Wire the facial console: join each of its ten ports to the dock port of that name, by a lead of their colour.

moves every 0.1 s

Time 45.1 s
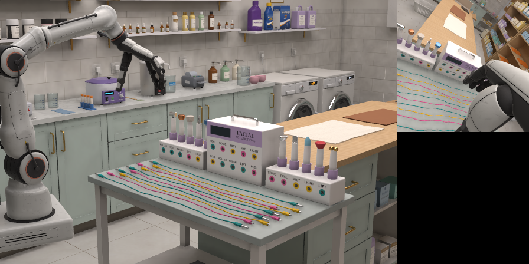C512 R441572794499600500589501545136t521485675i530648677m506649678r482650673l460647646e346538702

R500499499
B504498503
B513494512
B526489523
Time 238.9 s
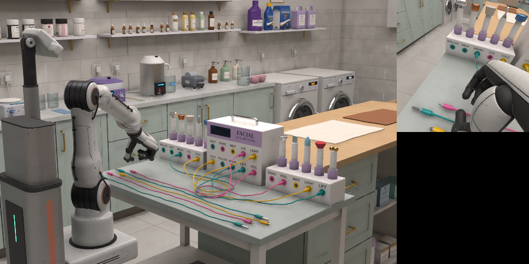C512 R428666853468591526573506568013t524542655i524591657m508561605r486557593l470555585e401569716

R481521510501494502500
R489517507
R496509503
R499503501500500501500
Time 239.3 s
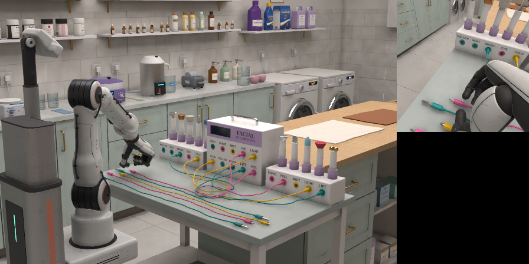C512 R424672855466591526571507571013t524542655i524591657m508561605r486557593l470555585e403568722

hold
hold
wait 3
R501499500
hold
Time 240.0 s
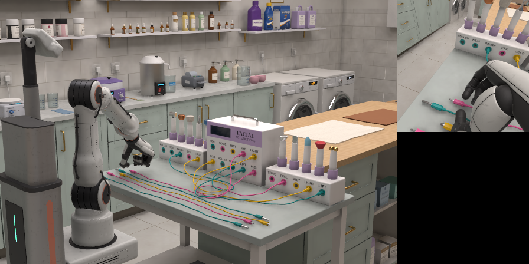C512 R424672855466590525570507571013t524542655i524591657m508561605r486557593l470555585e403568722

hold
hold
R503504502t500501500i500499500
R506509506t501503499i501497499m500501499r500501499l501500499
R507513507500501501500t500502500m500501501r500501500l501500500
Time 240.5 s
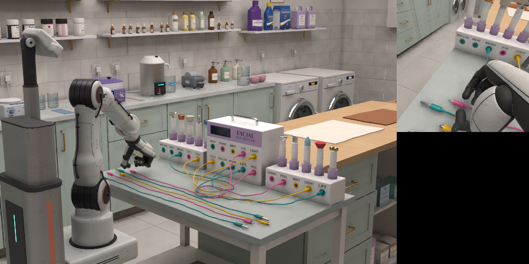C512 R425674856466591525570507571012t524542655i524591657m508561605r486557593l470555585e404568725

R506514506t500501499i500498499m500500501
R504513503t500504498i500496498m500500498r500500498l500501498
R502511501t500503500i500495500m501500500r500500501l500501500
R501508499t500503501i500496501m500500501l500500501
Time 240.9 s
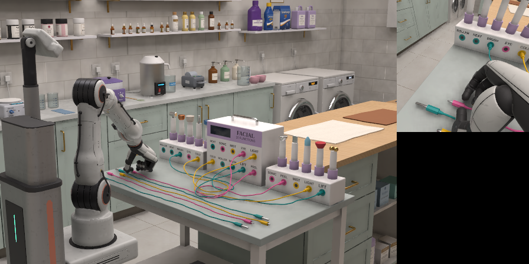C512 R427680859465590525571508570006t524547653i525587656m509562604r486557592l470556583e405569730

R501505499t500502501i500496501
Rt500503500i501495500
Rt500503500i501495500
Rt500503500i501495500
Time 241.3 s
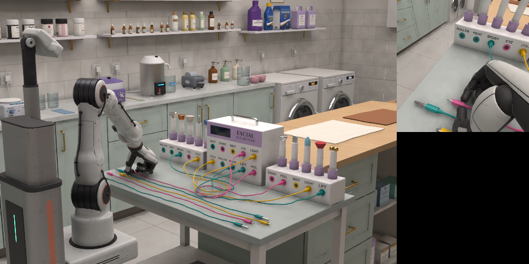C512 R427682859465590525571508570001t525549654i526582657m509561605r486557594l470555585e406569731

Rt500503500i500495500
Rt500504500i500499500
Rt500502499i500497498m500500499r500500499l500500499
Rt501505497i501494496m500500496r500500496l500500496
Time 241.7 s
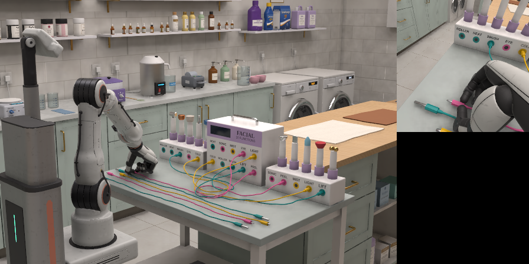C512 R427681859465590526571508570000t524552655i526580657m509561605r486557594l470555585e406569731

R500500499t501507496i501491495m500500495l501500496
Rm500500495r500500496l501501496
Rt501509496i502491496m500500495r499500496l501501496
R500496499t500505498i501495498m500500496r499500496
